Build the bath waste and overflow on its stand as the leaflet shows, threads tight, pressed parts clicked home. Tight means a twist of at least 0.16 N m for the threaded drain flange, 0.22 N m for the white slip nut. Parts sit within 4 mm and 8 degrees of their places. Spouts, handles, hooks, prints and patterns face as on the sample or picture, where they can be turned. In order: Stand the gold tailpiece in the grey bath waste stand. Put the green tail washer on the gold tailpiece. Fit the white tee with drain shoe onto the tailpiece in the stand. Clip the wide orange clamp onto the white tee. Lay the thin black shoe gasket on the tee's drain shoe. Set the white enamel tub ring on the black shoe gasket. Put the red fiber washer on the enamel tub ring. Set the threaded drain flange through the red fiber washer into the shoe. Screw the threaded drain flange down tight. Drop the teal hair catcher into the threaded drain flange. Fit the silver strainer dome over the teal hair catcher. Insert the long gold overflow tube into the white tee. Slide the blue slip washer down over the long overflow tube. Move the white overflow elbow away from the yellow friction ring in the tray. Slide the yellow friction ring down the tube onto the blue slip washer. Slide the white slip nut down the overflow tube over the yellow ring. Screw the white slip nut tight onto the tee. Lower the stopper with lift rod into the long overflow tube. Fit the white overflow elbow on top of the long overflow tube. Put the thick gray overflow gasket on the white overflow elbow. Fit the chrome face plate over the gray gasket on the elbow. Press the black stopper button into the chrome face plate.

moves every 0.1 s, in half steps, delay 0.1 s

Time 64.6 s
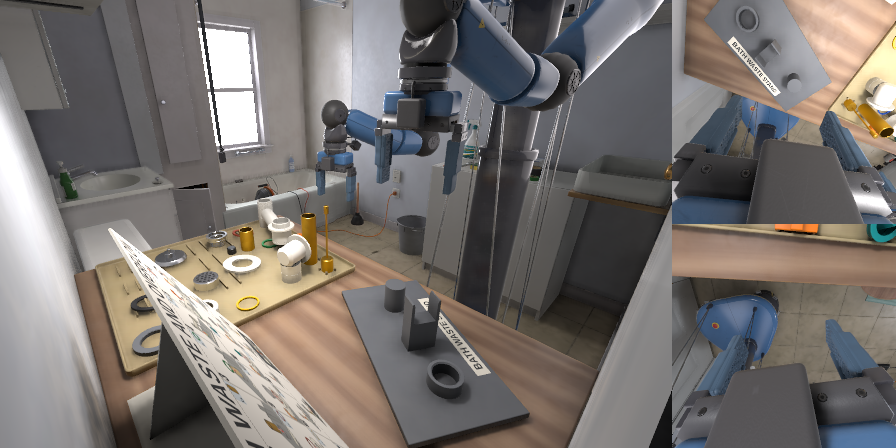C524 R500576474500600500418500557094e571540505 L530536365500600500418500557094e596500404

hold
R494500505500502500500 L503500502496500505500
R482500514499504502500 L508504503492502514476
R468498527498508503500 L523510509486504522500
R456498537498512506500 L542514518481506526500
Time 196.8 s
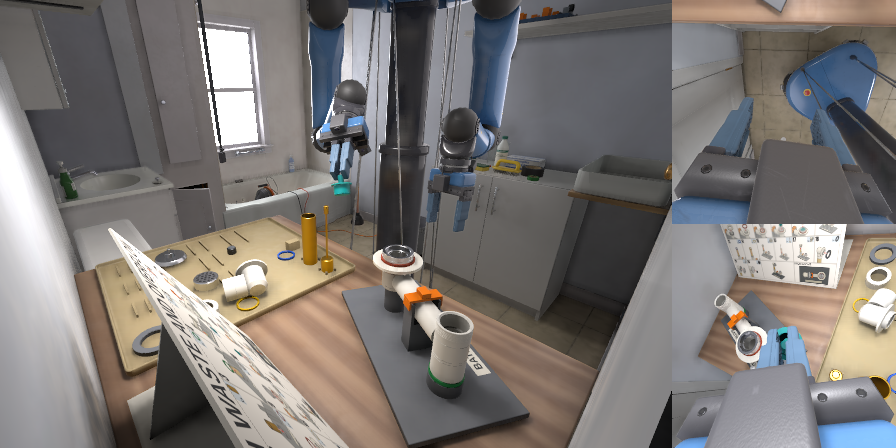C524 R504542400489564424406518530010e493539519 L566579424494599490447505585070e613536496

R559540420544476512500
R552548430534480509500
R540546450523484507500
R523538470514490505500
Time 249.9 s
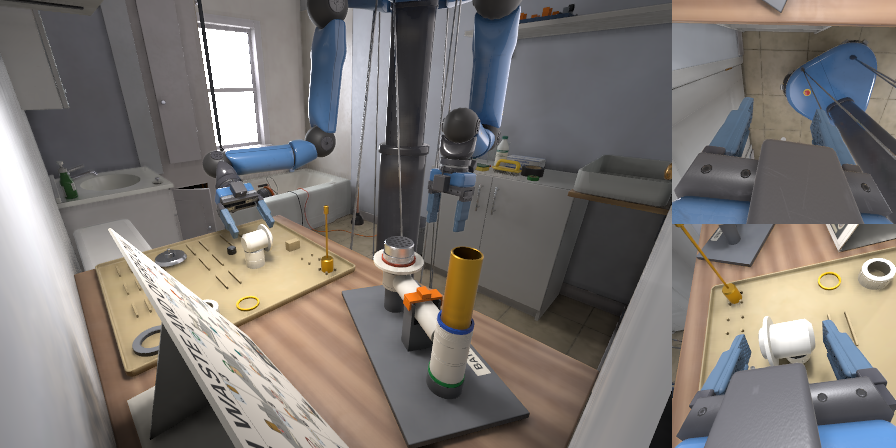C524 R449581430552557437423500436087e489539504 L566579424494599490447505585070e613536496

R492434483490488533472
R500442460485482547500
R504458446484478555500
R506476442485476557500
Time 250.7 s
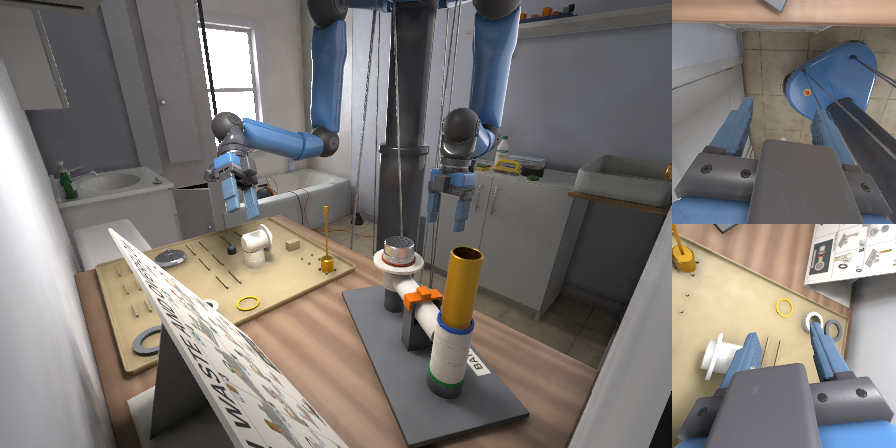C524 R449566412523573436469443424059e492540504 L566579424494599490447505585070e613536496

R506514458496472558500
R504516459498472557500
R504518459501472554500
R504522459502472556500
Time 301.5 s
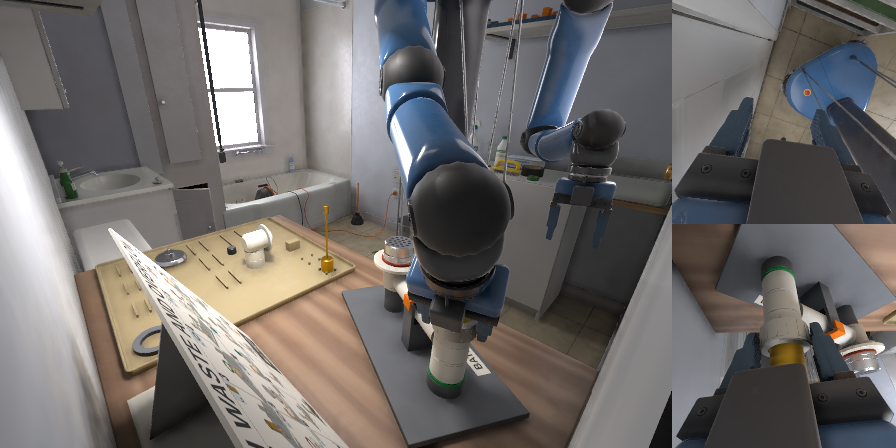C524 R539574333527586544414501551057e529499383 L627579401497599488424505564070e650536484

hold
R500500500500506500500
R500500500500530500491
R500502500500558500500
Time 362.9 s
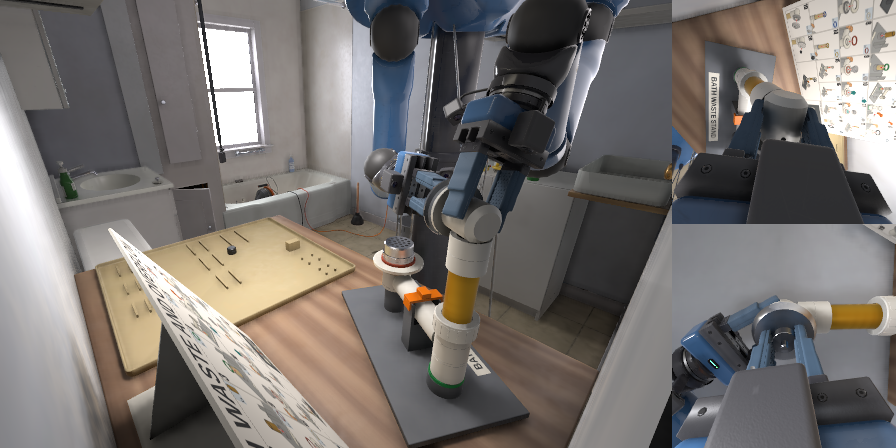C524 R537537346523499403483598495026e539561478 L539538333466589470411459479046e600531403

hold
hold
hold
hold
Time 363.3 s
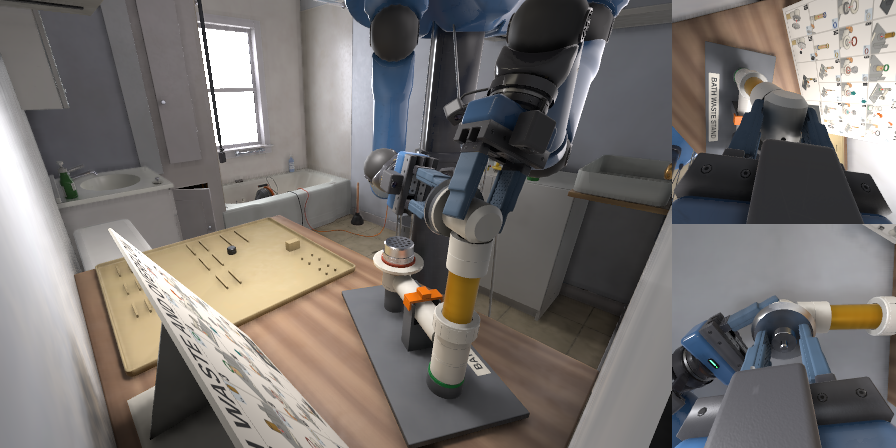C524 R537537346523499403483598495035e539561478 L539538333466589470411459479046e600531403

R500498503
R495498513500502503500
R483496524500504507500
R452494519506508523500
R421494509514514537500
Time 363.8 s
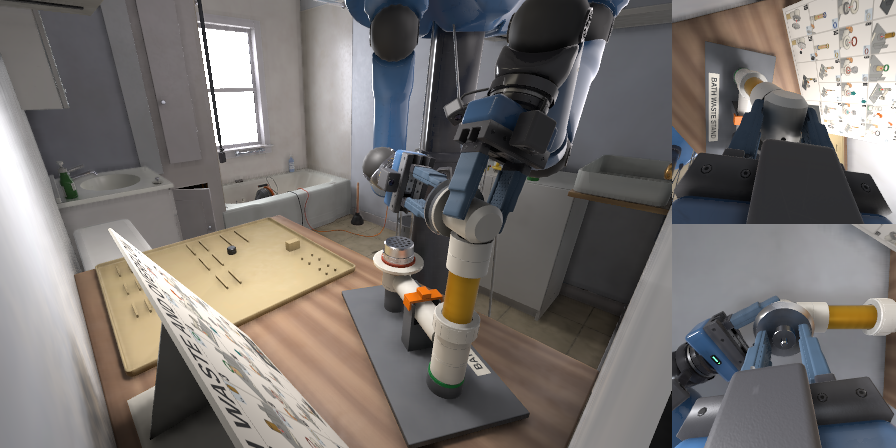C524 R535537349521500402481598496035e540561481 L539538333466589470411459479046e600531403

R399502506517516542500
R388512508518516543500
R386518515519516541500
R386522522522514538500
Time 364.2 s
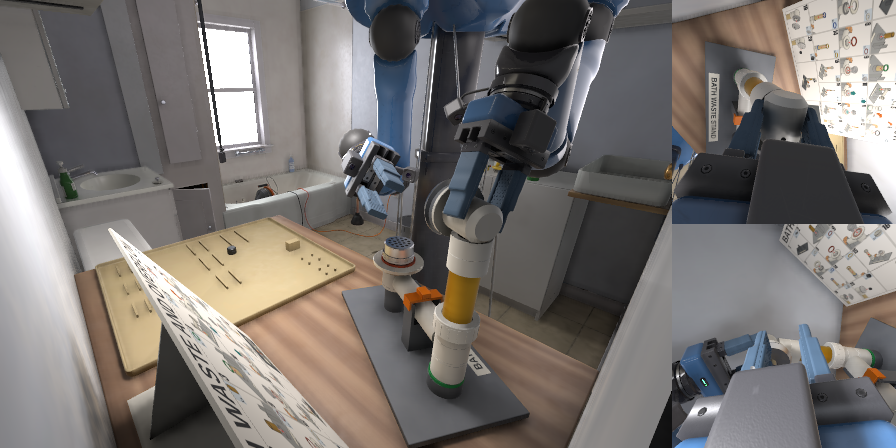C524 R514537351508516402452587510035e542562473 L539538333466589470411459479046e600531403

R389526530524512534500
R391528536525510531500
R394530541524510530500
R399530547524508527500
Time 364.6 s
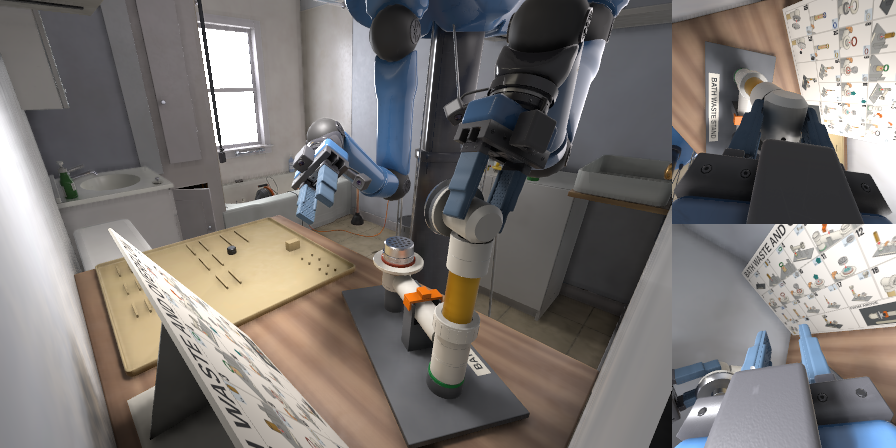C524 R489543357493533406433568529035e540563464 L539538333466589470411459479046e600531403

R402532555526508523500
R404534558527508520500
R409536565527506520500
R415536570527504518500
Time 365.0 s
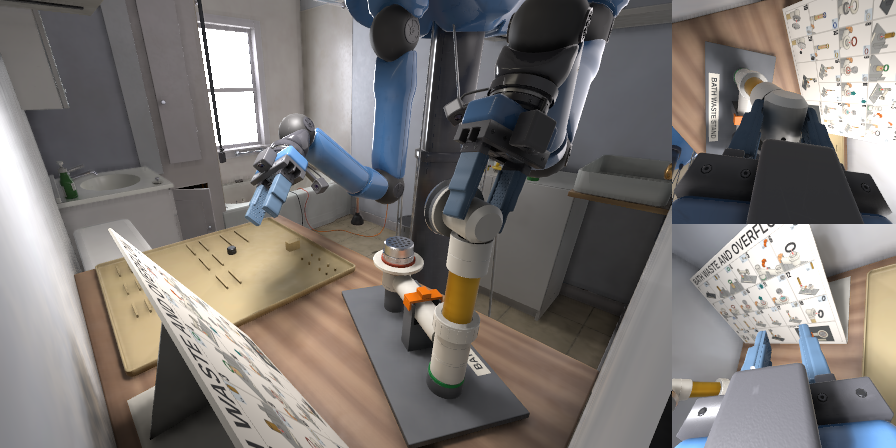C524 R467550369480548414424548544035e534564459 L539538333466589470411459479046e600531403

R418536575528504515500
R423538579526502513500
R429540582527502510500
R434542586526502509500
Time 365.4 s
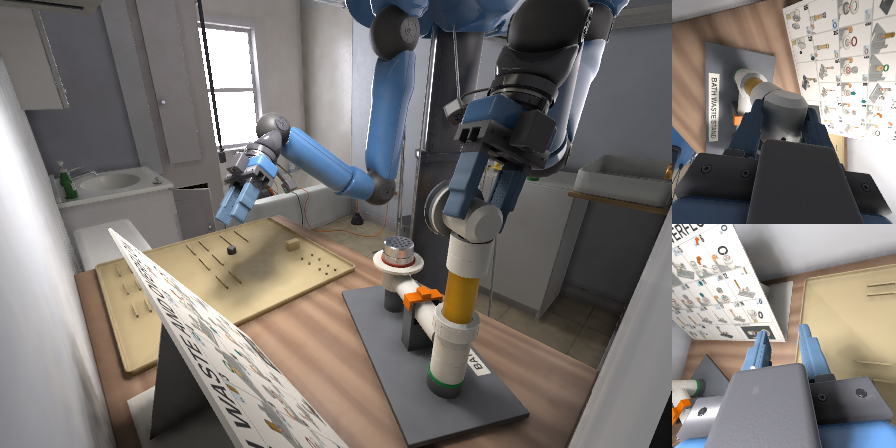C524 R448558386472561426420528553035e528563456 L539538333466589470411459479046e600531403

R442544590525502507500
R448548593526500506500
R457550594527500503500
R464552594523500501500
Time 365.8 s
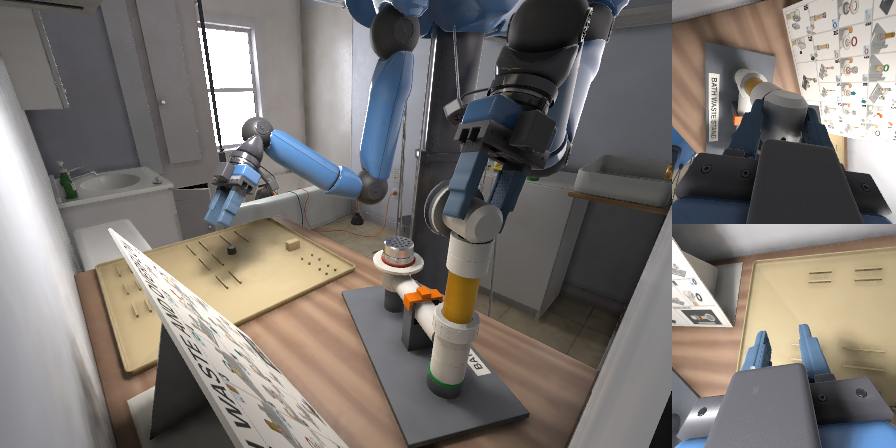C524 R435568406468573439419513557035e523563456 L539538333466589470411459479046e600531403

R471558594522500499500
R480564593520498498500
R487566582518498497500
R495562569515500497500
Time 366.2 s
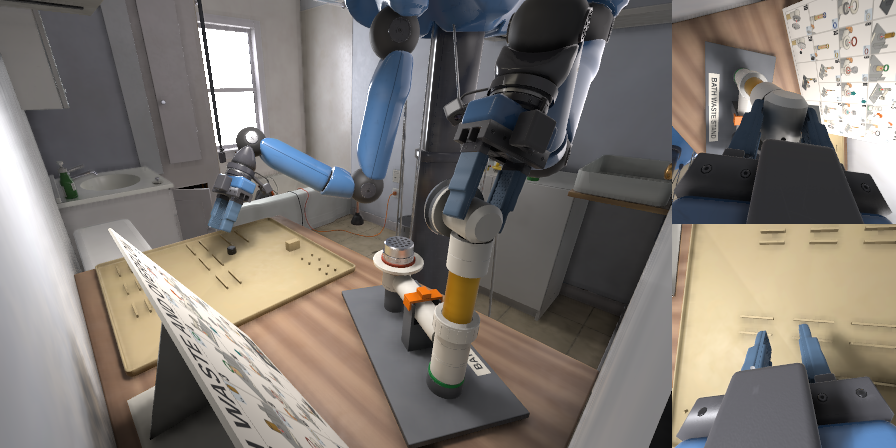C524 R428581427469582451419504558035e521563458 L539538333466589470411459479046e600531403

R500550549510500497500
R501534529506500498500
R500518514504500499500
hold
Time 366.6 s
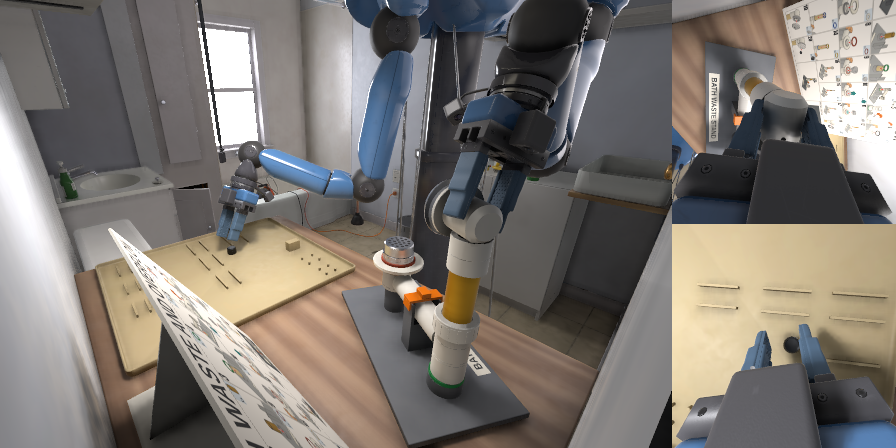C524 R428593439471586458418501558035e522563460 L539538333466589470411459479046e600531403

hold
hold
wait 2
R498498501
hold
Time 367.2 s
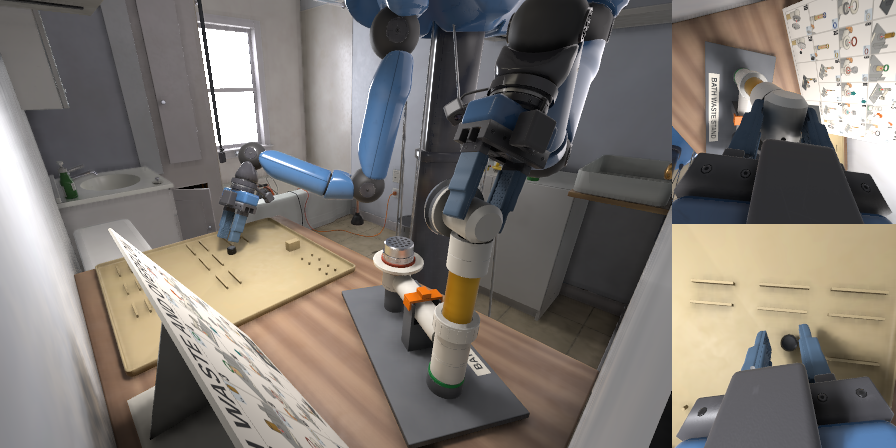C524 R428593439471586459418500558035e522563460 L539538333466589470411459479046e600531403

hold
hold
R501510502
R500524503
R498528501
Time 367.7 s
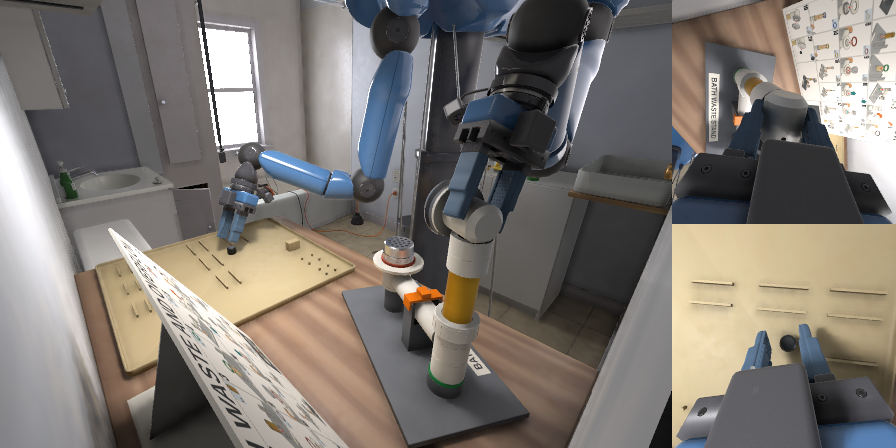C524 R427594439471586459418500558035e522563460 L539538333466589470411459479046e600531403

R500526500
R501522502
R501516502501500502465
hold
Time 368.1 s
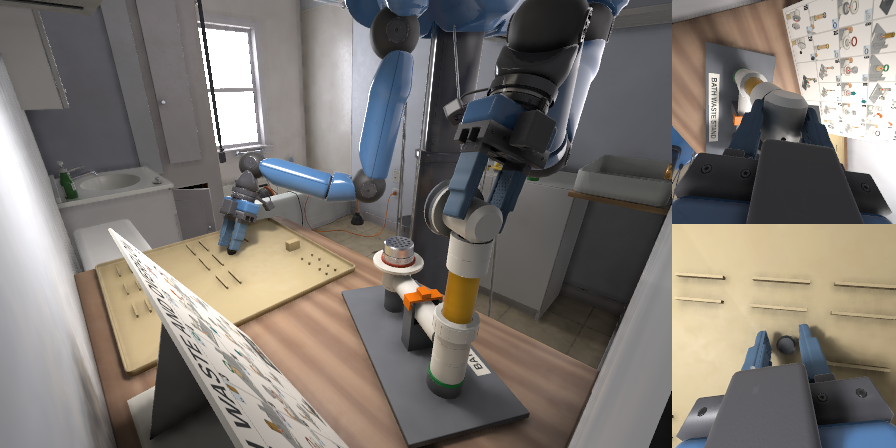C524 R427600440471586458418500557035e523563460 L539538333466589470411459479046e600531403

hold
hold
hold
hold
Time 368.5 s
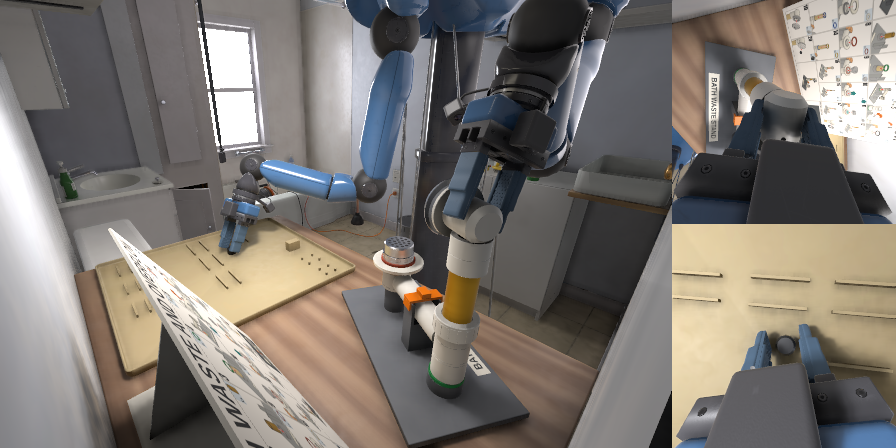C524 R427601440471586459418500557035e523563460 L539538333466589470411459479046e600531403

hold
hold
R500498500
R500486500
R500472500
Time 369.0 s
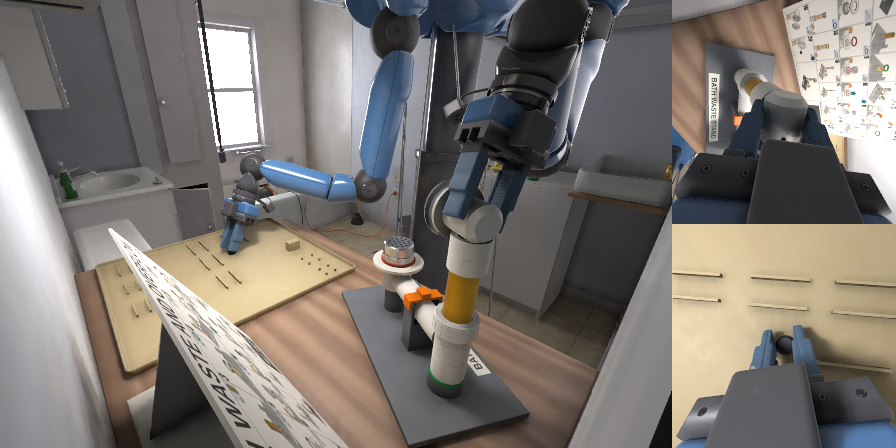C524 R427601440471586459418500558022e523563460 L539538333466589470411459479046e600531403

R499454491502508496500
R497440478504518495500
R499436454505536497500
R506440429504554499500
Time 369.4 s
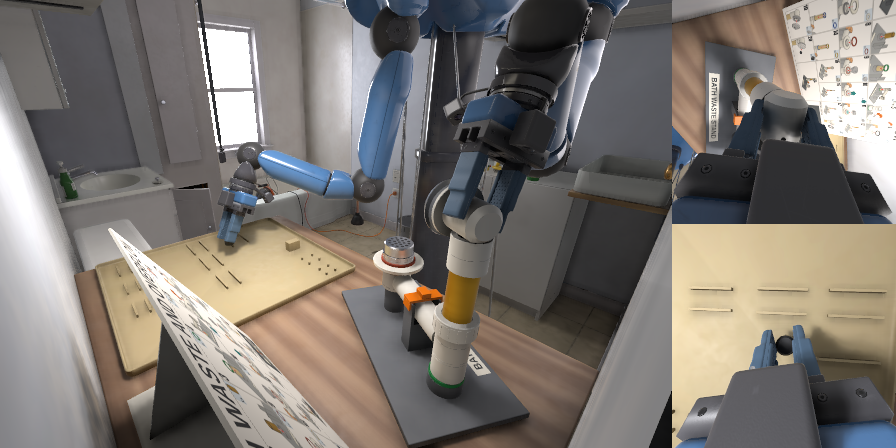C524 R427592437470588462422500563022e521563459 L539538333466589470411459479046e600531403

R519448413497562507500
R532454406490560514500
R542458407481552521500
R549456409472544527500
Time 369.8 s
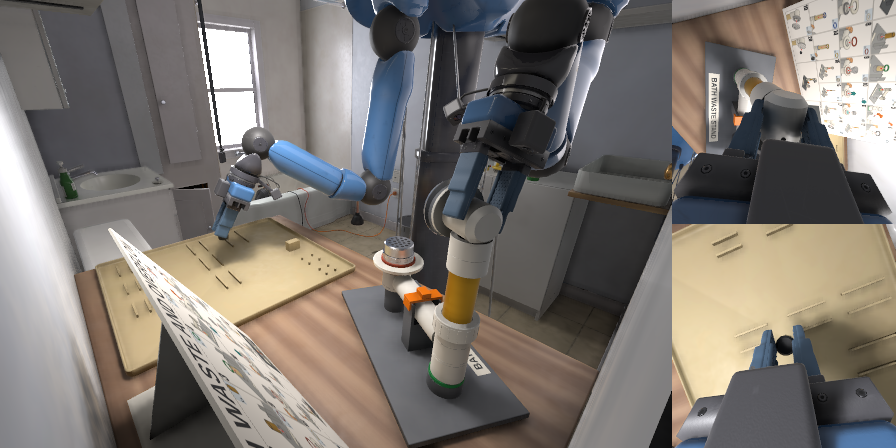C524 R431580419453585479457498590022e527563456 L539538333466589470411459479046e600531403

R555454412464534528500
R561454413457526526500
R566454414453518524500
R573454416451510520500
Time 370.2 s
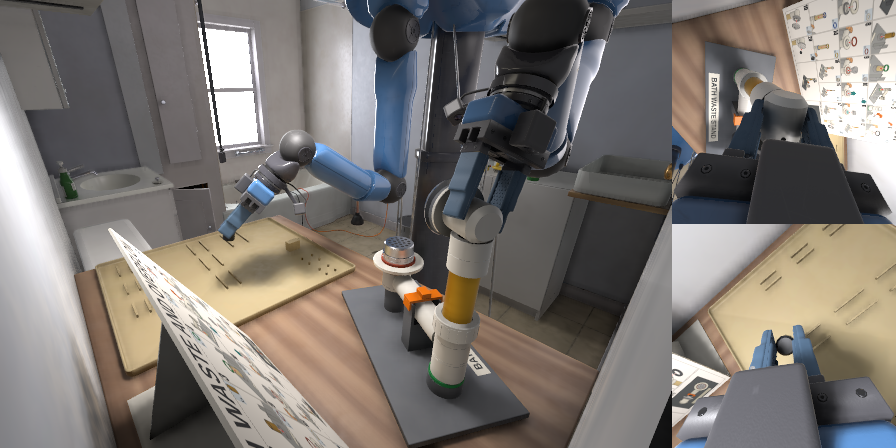C524 R443570399430568475482517597022e538564461 L539538333466589470411459479046e600531403

R579454422447502515500
R584456425448496513500
R591458431447490508500
R595458437448486503500
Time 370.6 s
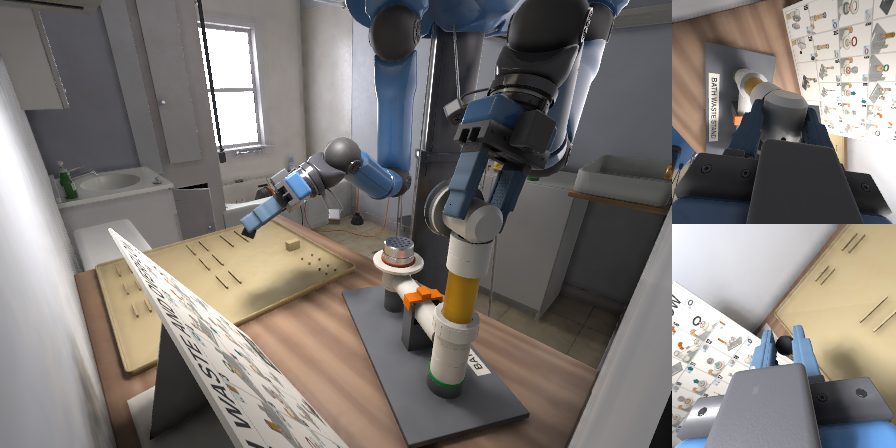C524 R460559381422544456481550584022e542562472 L539538333466589470411459479046e600531403

R602460443450480499500
R605464448450476496500
R609468453450474491500
R613470459453470489500
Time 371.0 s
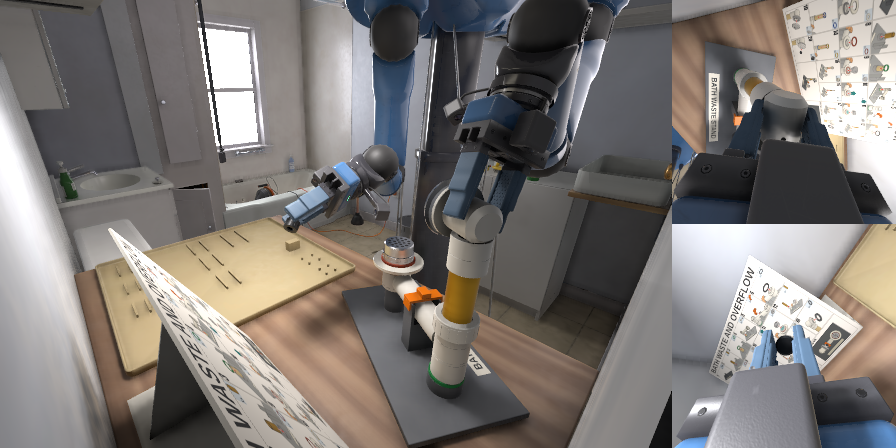C524 R483550368429522433472578556022e540560482 L539538333466589470411459479046e600531403

R616474467458466486500
R618478476460464482500
R615482482465462481500
R605488489472462481500
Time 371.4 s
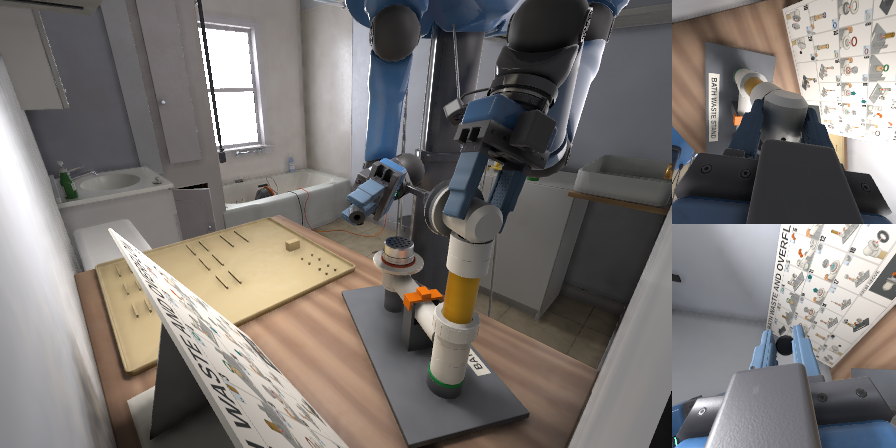C524 R509544360450502414472594519022e533558489 L539538333466589470411459479046e600531403

R580494495478470483500
R550500499486480488500
R523502498494490495500
hold
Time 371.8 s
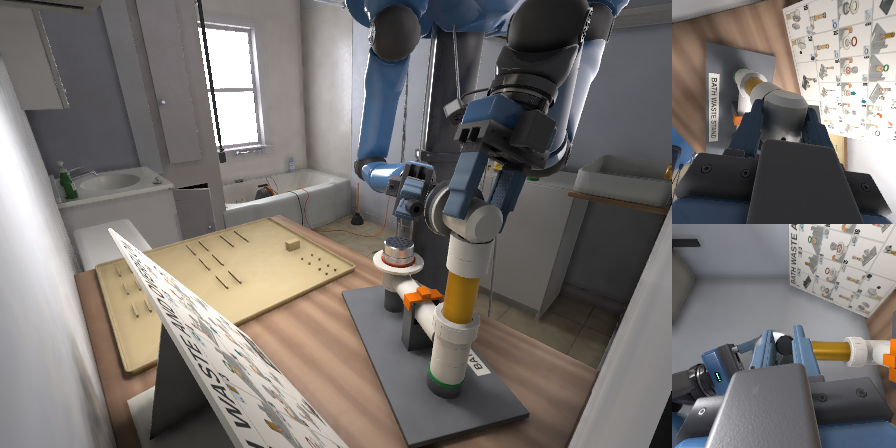C524 R527542359470492405482598497022e527557492 L539538333466589470411459479046e600531403

R500500500
hold
R500498500
R509486496
R519474492
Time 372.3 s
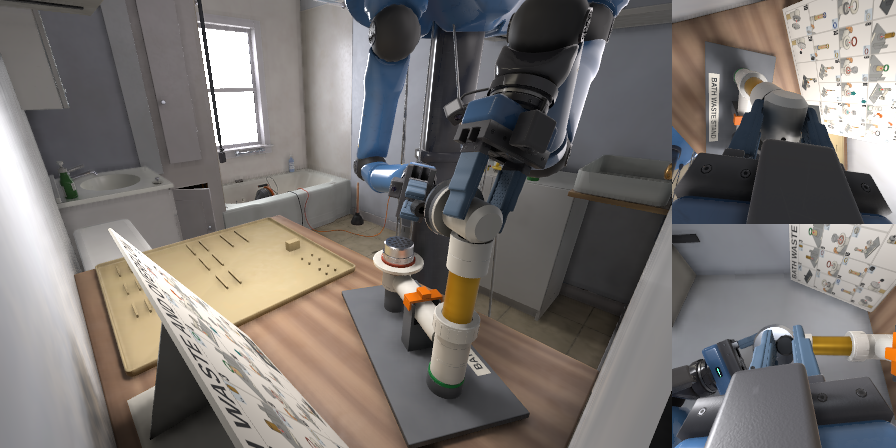C524 R528542359471491405483598496022e527557492 L539538333466589470411459479046e600531403

R520474486
R516482481500502500500
R511490480
R506496481
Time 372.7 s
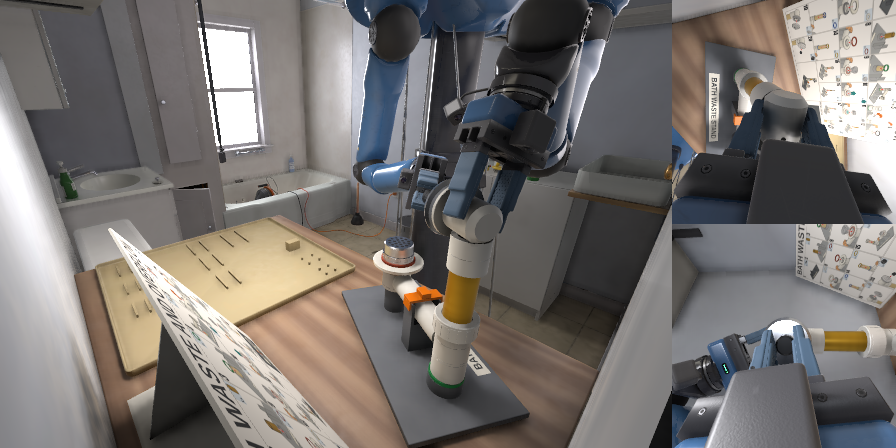C524 R532537356471491405483598496022e526559487 L539538333466589470411459479046e600531403

R504498482
R504500485 L501498502
R501500487 L499498506
R501500487 L498500511
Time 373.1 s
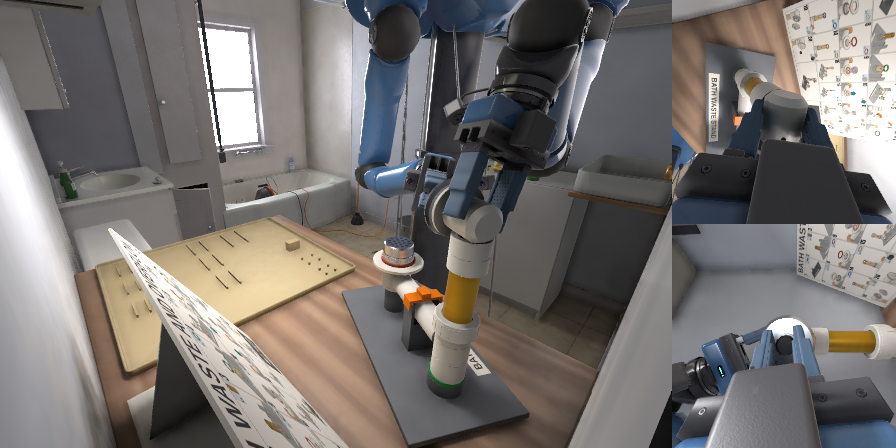C524 R533536352470491405483598496022e528560482 L539538333466589469411459479046e600531403

R502498482 L497500517
R501498477 L497500520
L495502521
hold
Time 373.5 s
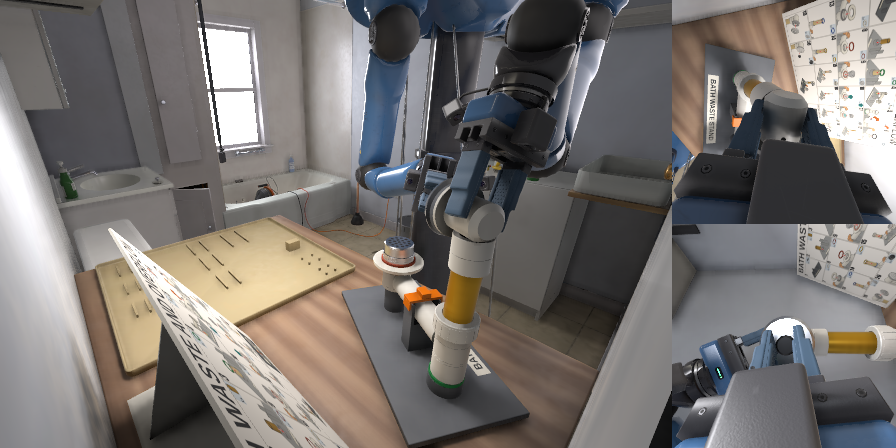C524 R533536351470490405483598496022e528561481 L540538332466588467412458478046e600531404

hold
R502500489 L494502516
R502500496 L496502512
R501498504 L497502507
R500498510 L500500503
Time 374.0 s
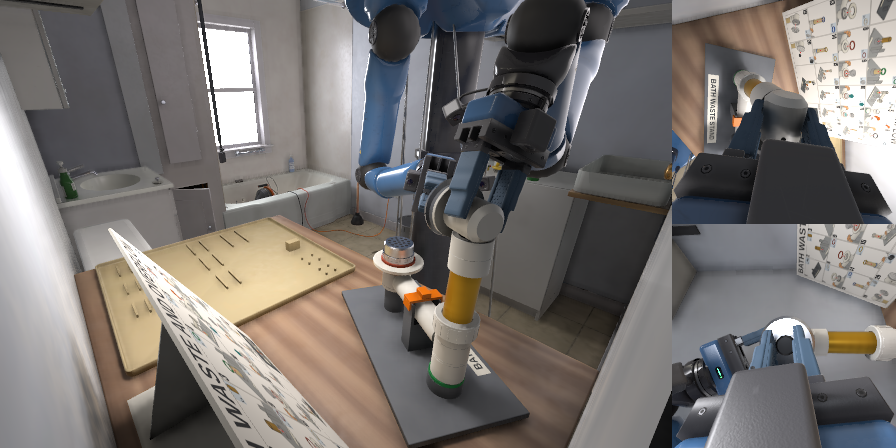C524 R533537351470491405483598496022e528560482 L539538333466589468412459478046e600531404

hold
R500498507
hold
hold
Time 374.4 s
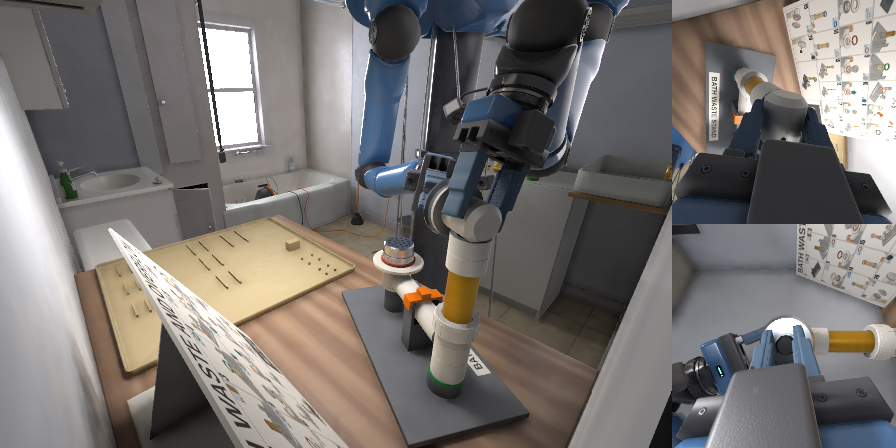C524 R533537352470491405483598496022e528560482 L539538333466589470411459480046e600531403

R501500502
R500500497499500498510 L502498496500500500518
L502498499
R500500500500500500500
L501500502500500500500
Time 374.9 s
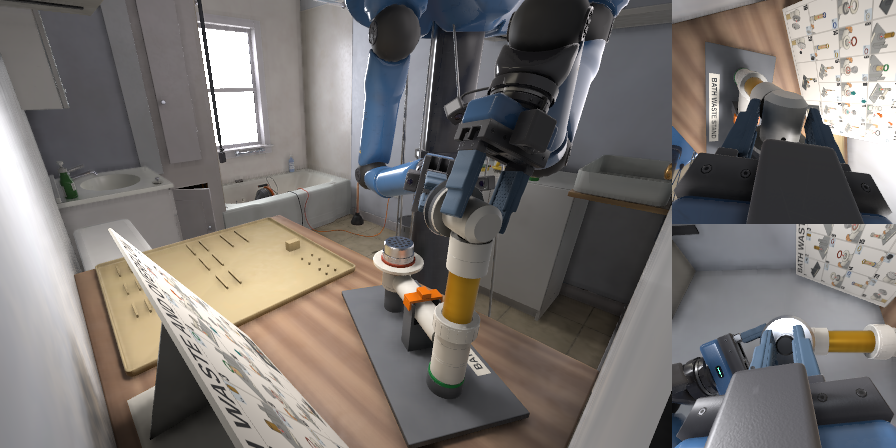C524 R533537352470491405483598496022e528560482 L539538333466589470411459480062e600531403

hold
hold
R500498503
R498498514
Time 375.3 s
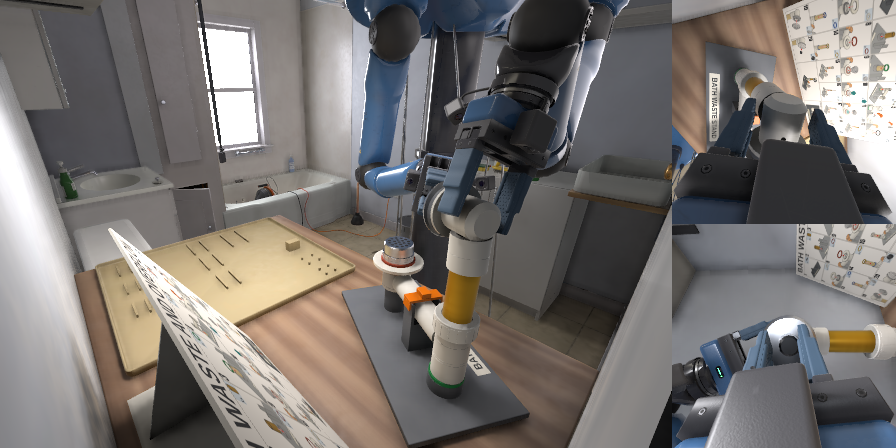C524 R533537352470491405483598496032e528560482 L539538333466589470411459480064e600531403

R494496526500500500518 L501498502
R492490540 L507486507497500507500
R488486552 L514472512496500512500
R488482560 L522460517496500518500
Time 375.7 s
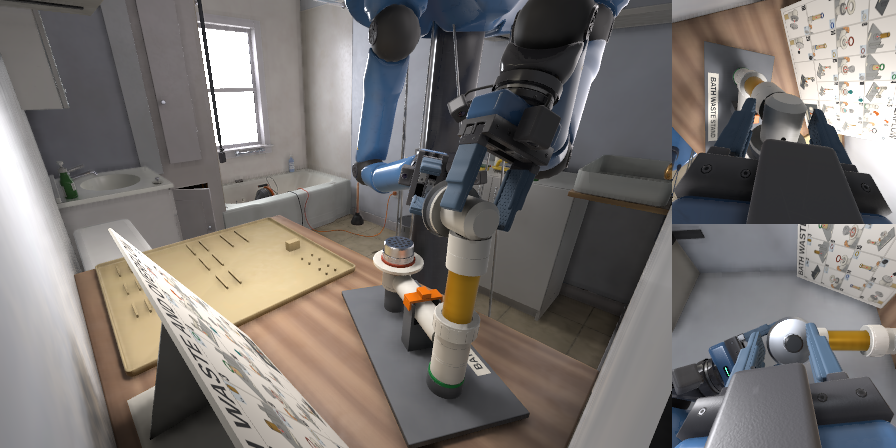C524 R532535359470491405483598496050e526559487 L540536334463587469413456480064e601532403

R487482558 L527456518495500521500
R490486544 L527462518497500520500
R494490529 L522472514497500517500
R496494515 L512484506
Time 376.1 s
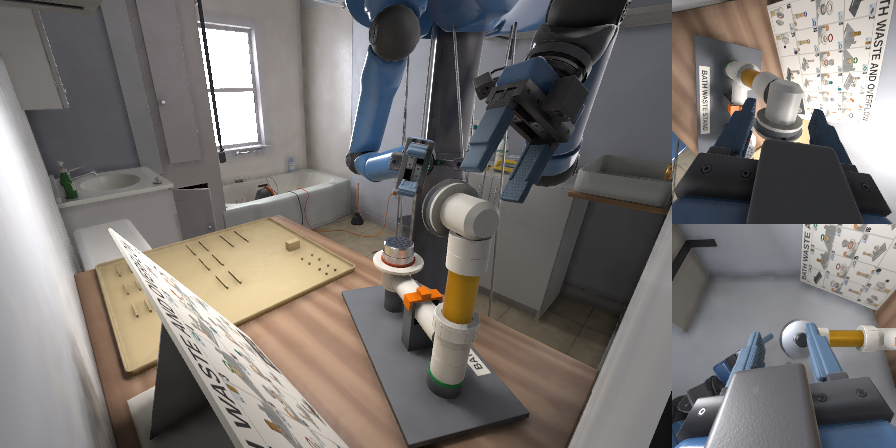C524 R529532370471491405483598496050e521553499 L546527338451580466420443482064e606536405

hold
hold
hold
hold
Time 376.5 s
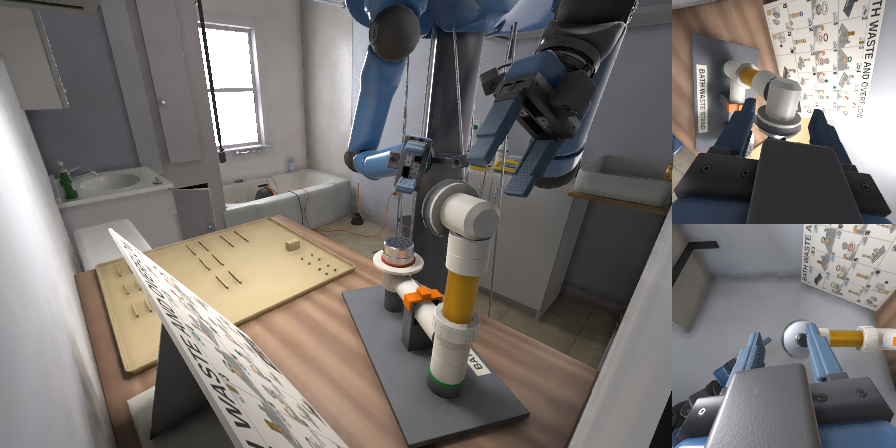C524 R529532371470491405483598496050e520552501 L547526338449579466421441482064e607537405

hold
L500498500
hold
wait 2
L493508497499500496500
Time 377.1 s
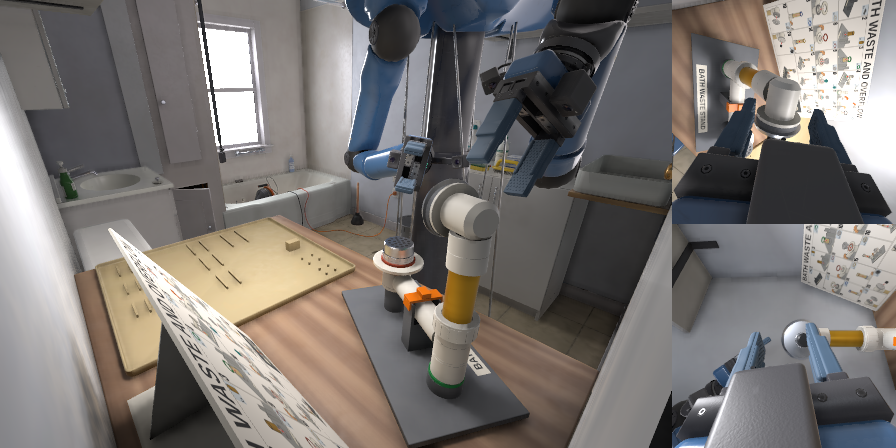C524 R529532371470491405483598496050e520552501 L547526338449579466421441482064e607537405

L487520495497500490500
L481526494498498484500
L478530493497498482500
L481526491498500484500
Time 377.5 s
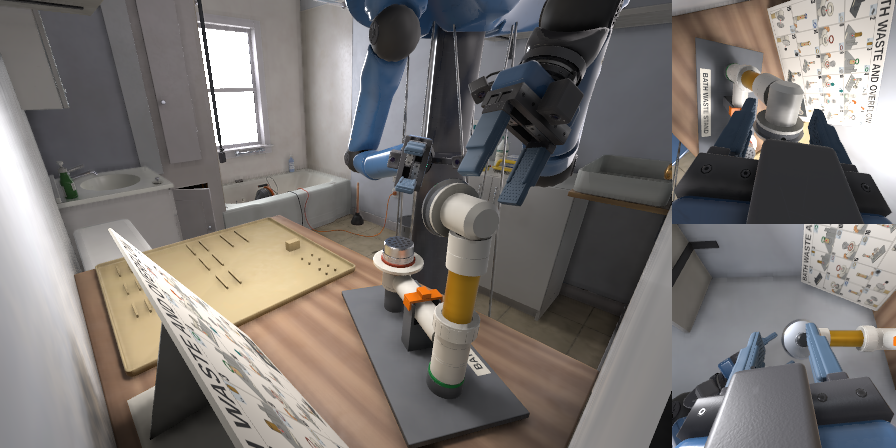C524 R529532371470491405483598496050e520552501 L544530337455582465417447482064e605536405

L487520492500500490500
L491516494501500492500
L494518495501498492500
L493516493503498493500
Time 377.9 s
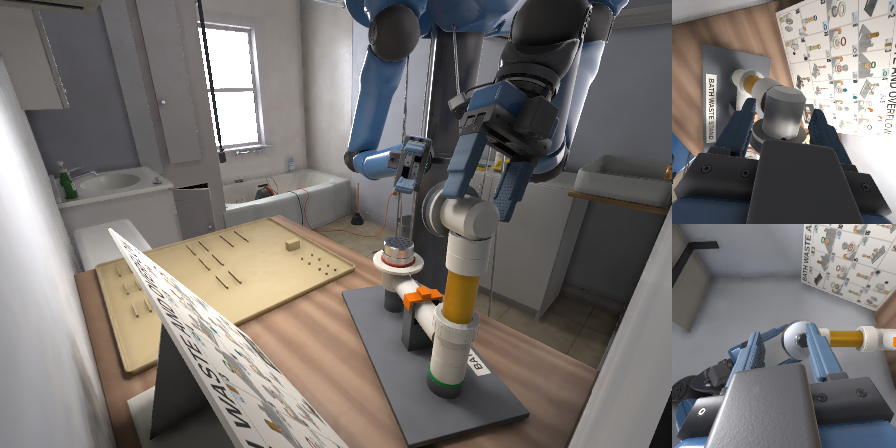C524 R529532371470491405483598496050e520552501 L541535335463586465412455482064e601534406

L493514493501500494500
L495508496499500496500
hold
hold
